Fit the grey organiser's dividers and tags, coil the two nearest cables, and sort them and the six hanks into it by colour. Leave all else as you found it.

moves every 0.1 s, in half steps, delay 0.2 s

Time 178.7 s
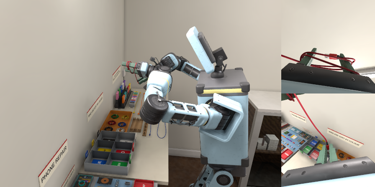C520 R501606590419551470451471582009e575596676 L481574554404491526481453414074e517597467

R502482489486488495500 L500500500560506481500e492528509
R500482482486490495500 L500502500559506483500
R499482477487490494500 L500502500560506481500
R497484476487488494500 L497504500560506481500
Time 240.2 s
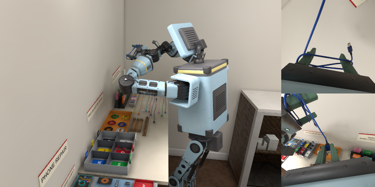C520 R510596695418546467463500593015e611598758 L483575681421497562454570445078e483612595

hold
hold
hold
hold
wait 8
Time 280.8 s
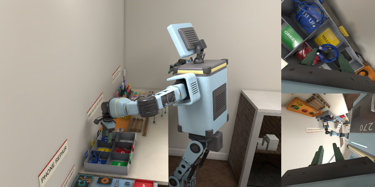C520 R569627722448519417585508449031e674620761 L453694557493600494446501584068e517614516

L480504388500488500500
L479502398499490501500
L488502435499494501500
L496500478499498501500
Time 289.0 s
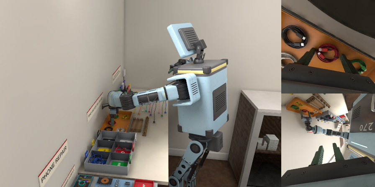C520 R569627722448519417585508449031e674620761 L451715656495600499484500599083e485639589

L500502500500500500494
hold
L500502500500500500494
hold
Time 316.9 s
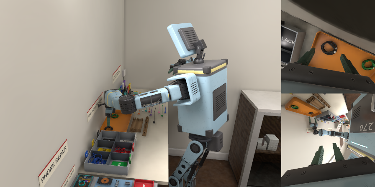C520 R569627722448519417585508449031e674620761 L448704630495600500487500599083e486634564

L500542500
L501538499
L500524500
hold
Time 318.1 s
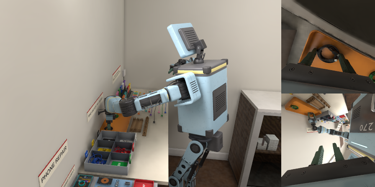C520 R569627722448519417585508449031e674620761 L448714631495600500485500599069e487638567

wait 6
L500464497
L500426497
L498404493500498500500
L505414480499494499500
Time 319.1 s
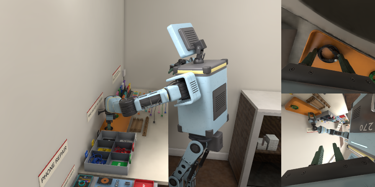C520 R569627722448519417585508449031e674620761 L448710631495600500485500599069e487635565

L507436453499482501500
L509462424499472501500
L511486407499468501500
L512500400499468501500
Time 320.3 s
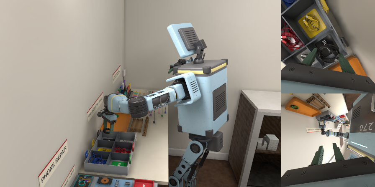C520 R569627722448519417585508449031e674620761 L453694587492599493437500578069e502622530

L500500500
L501506499
L500534500501500501500
L500564500
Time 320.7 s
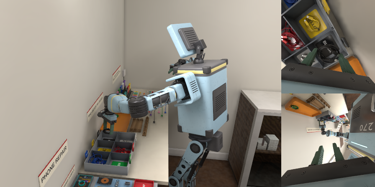C520 R569627722448519417585508449031e674620761 L453694587492599493437500578069e502622530

L500576500
L500570500
L500554500
L500536500
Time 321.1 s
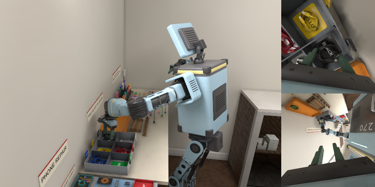C520 R569627722448519417585508449031e674620761 L453707587492599494437500578069e500626533

L499518501
L500506500
hold
L500500500500500500510
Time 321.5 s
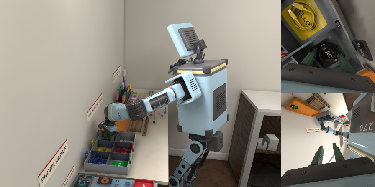C520 R569627722448519417585508449031e674620761 L453714587492599494437500578069e500628534

L500500500500500500509
hold
hold
hold
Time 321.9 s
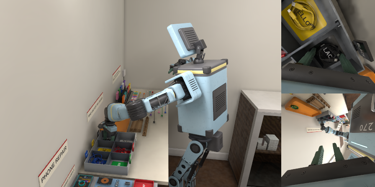C520 R569627722448519417585508449031e674620761 L453714587492599494437500578078e500628534

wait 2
L500458500
L500418500501500499500
L500402506501502499500
L502412518501504499500
L500440554500508500500e481494524
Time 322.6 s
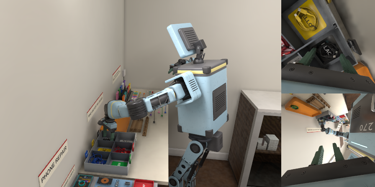C520 R569627722448519417585508449031e674620761 L453702587492600494437499578078e501623531

L500472586499514499500e463508550
L498494606500516497500
L500508610501516499503
L500506610503518500500
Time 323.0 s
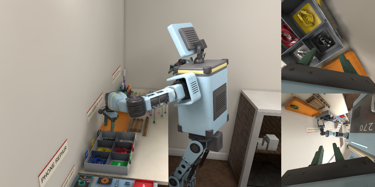C520 R569627722448519417585508449031e674620761 L454692600492600495444500583078e495625540

L501506609501518499500
L500508610501518499500
L500510610501518499500
L501508609500516500500
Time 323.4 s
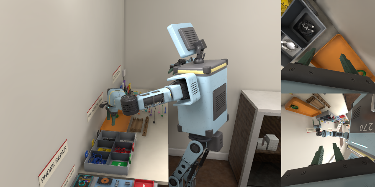C520 R569627722448519417585508449031e674620761 L454693624493600497455500589081e487630558

L501506609500516500500
L501506609501518499500
L501508609501518499503
L501508609501516499500
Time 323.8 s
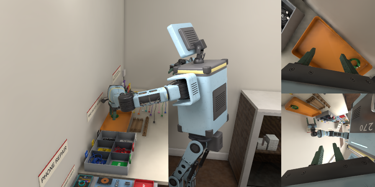C520 R569627722448519417585508449031e674620761 L454695648494600498466500594081e484633580

L501508609501516499500
L501508609500518500500
L501506600500516500500
L502502564501510501500
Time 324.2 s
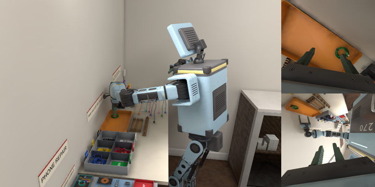C520 R569627722448519417585508449031e674620761 L454697671495600499478500598084e487635604

L500502521501504501500
hold
hold
hold
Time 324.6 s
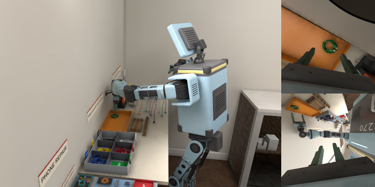C520 R569627722448519417585508449031e674620761 L455697683495600500485500599084e489634613

hold
L498530509
L496558513
L498564511
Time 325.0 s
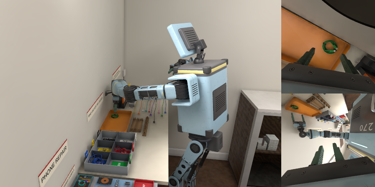C520 R569627722448519417585508449031e674620761 L454698683495600500485499599084e490635614

L497550506
L499544501
L500540500
L500524500
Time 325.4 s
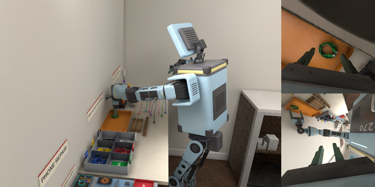C520 R569627722448519417585508449031e674620761 L454711685495600500485500599084e494640619

hold
hold
L500502500500500500494
hold
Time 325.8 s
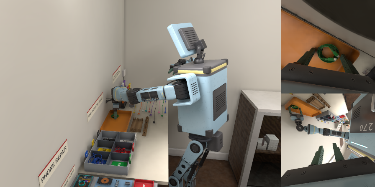C520 R569627722448519417585508449031e674620761 L454715685495600500485500599084e495641620

hold
L500502500500500500494
hold
L500502500500500500494
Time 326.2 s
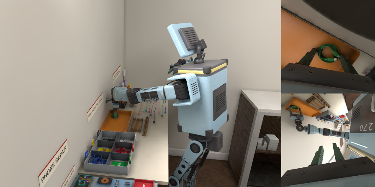C520 R569627722448519417585508449031e674620761 L454715685495600499485500599072e495641620

hold
L500502500500500500494
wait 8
L499460499
L500418497
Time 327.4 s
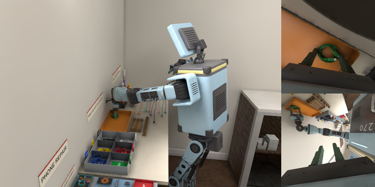C520 R569627722448519417585508449031e674620761 L454715685495600499485500599069e495641620

L499396489500498500500
L506408470500496500500
L508436437500494500500
L511468407500492497500
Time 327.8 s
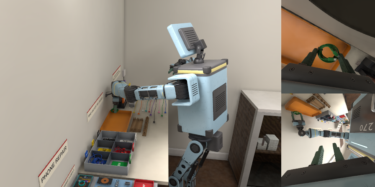C520 R569627722448519417585508449031e674620761 L454696682494600500484499599069e489633612

L514492392500490497500
L515500387500488500500
L517502386499488499500
L518504387499490499500
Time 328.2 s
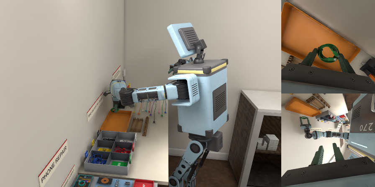C520 R569627722448519417585508449031e674620761 L457692660494600500477499597069e484632587

L517504389499490499500
L517506386499490499500
L515504387501488499500
L515504387501488499500
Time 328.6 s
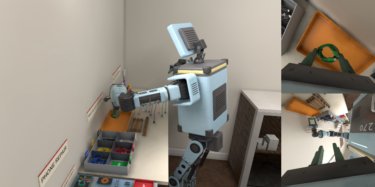C520 R569627722448519417585508449031e674620761 L461692636495600498469500595069e486631563

L517502389499490499500
L517502389499490499500
L515502387500490500500
L515502387500490500500
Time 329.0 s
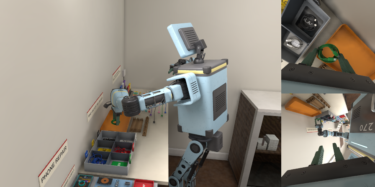C520 R569627722448519417585508449031e674620761 L464693612495600498462500592069e494626542

L518504387500490500500
L518504387499488499500
L517502389499488499500
L516502390500490500500
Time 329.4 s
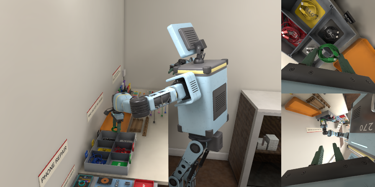C520 R569627722448519417585508449031e674620761 L468693587495600498454500589069e507618524

L517502389500490500500e571460448
L515502387499490499500
L515502387500490500500
L518502387500490500500
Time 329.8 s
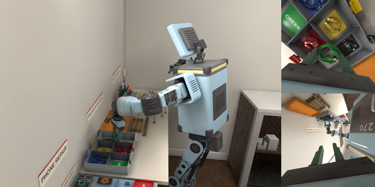C520 R569627722448519417585508449031e674620761 L471694564496600498448500585069e522609513

L518502387500488500500
L517502389499488499500e557476479
L517502389499490499500e553484483
L514502394500490500500
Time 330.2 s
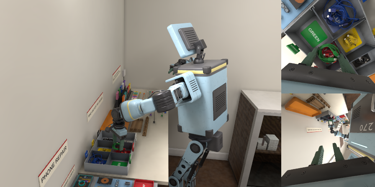C520 R569627722448519417585508449031e674620761 L475694539496600497441500580069e535602507

L509502436
L503498479
hold
hold
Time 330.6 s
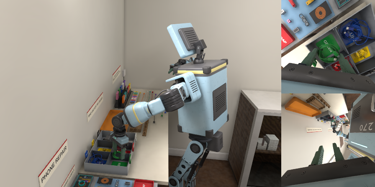C520 R569627722448519417585508449031e674620761 L477694525496600497437500578069e542600506

L496534504
L495566506
L496576504
L499566501
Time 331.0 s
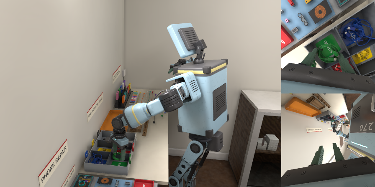C520 R569627722448519417585508449031e674620761 L476701526497600497437500578069e537602507

L500552500
L500534500
L500518500
hold
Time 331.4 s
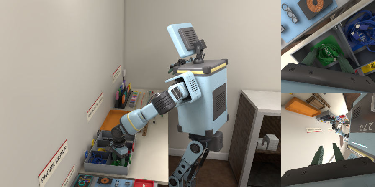C520 R569627722448519417585508449031e674620761 L476713526496600497437500578069e531605509

hold
L500498500500500500510
L500500500500500500509
hold
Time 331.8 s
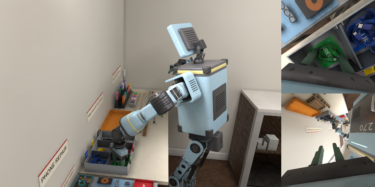C520 R569627722448519417585508449031e674620761 L476713526496600497437500578076e531606509

L500500500
hold
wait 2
L500460500e529490489
L501418501
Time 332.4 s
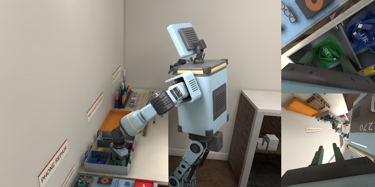C520 R569627722448519417585508449031e674620761 L476713526496600497437500578078e531606509

R503502503501502501500 L506400505
R509506508507504501500 L512408516500500500497
R517514520517512502500 L522432547e534480493
R527522533527518506500 L534458576500498500497e518490498
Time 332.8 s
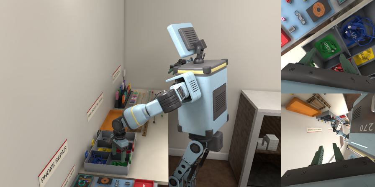C520 R570627722447521418585510448031e675619760 L477695527496600497437500578075e541600506

R536528538533520505500 L540478596503496500500e503494500
R536530541536520502500 L544486601503496500497e489500503
R536526541535520500500 L538488604503496500500e478508504
R535530539534520498500 L535494604501496499497e462516509
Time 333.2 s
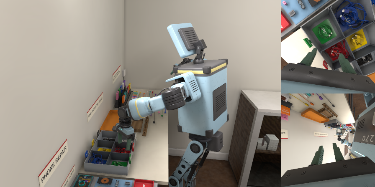C520 R576633730435536433576525440031e688615754 L485688546495600498435499576069e542598506

R535528539532518497500 L530492607501496499500e450524514
R535526539531516493500 L523490609501496499497
R533524538529514491500 L517490610
R532524537528512490500 L514492610503498500500
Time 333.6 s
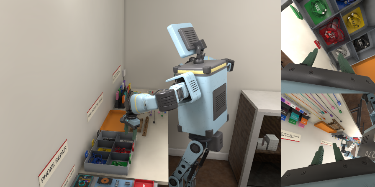C520 R584639738429552453569538438031e698612746 L492686569496600498433499574063e532603509

R532526537526512489500 L514492610503496500500
R533528538526512489500 L517492610501496499495
R533528538526512486500 L521490608501496499500
R535528539526512483500 L527490608503496500497
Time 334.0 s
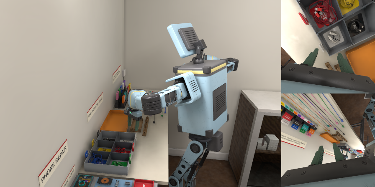C520 R591645746430565471566545440031e703608741 L496684592497600499432498573058e513613519

R536528538523512480500 L534490606503496500500
R537528539522510479500 L542490603500496500496e426546603
R538530542520508478500 L549490598500496500500e433538610
R538530542519508476500 L553490596501496499497
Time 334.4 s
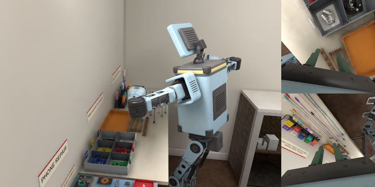C520 R599651754438578490568546443031e706605737 L503682615497600500429498571051e496625538

R538532542514508475500 L563492592
R539530540514508475500 L568488588501496499497
R537530539510508474500 L574490585501496499500
R537530539508506473500 L574490583501496499497
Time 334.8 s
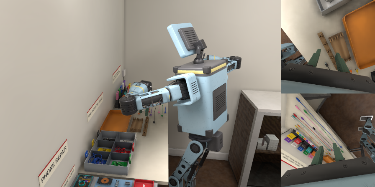C520 R607657764453588503572541444031e705604738 L516680634498600500428498569045e486633564

R538532542506506473500 L572490584501496499500e491500632
R538532542503506473503 L571490586501496499497e498480633
R538530542500504473500 L566490589500496500500e511480628
R539530540497504473500 L560490592500496497497e519472622
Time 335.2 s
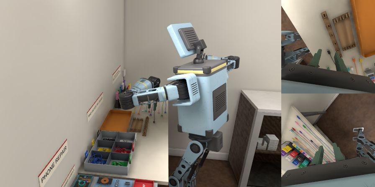C520 R615664772472596508577528442032e702605741 L532678652499600500425499567039e484634593

R537530539496504475500 L553488596e527470613
R537532539493504475500 L549490598501498499497
R537528539490504478500 L546488601501496499500
R534528536489504479500 L543490593
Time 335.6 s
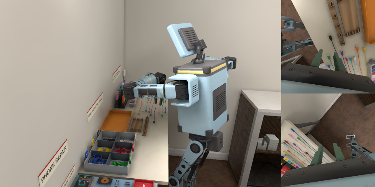C520 R623670781490599506579511439034e698608746 L544675673499600500424500565033e490629618

R522518523492502488500 L527494557500498500500
L510498519
hold
hold
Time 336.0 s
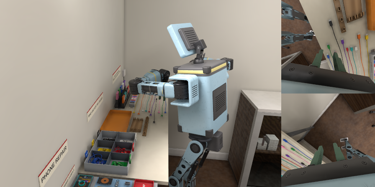C520 R628674786500600499578500438034e695611749 L550674686499600499423500563033e497628631

hold
hold
R500500503
hold
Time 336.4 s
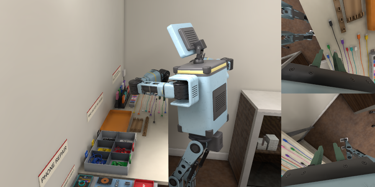C520 R628674786500600500578500438034e695610749 L550674686500600500423500563033e497628631

hold
hold
hold
B500499502
B500495507
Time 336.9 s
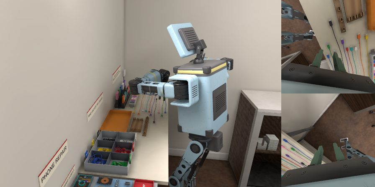C520 R628674786500600500578500438034e695611749 L550674685500600500423500563033e497628631

B499490515
B499485523
B499480530
B500475537
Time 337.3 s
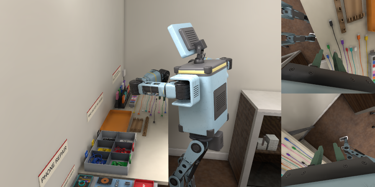C520 R624674790500600500581500441034e692611755 L550674686500600500420500560033e499628629

B500471543
B499468548
B499466551
B500464554
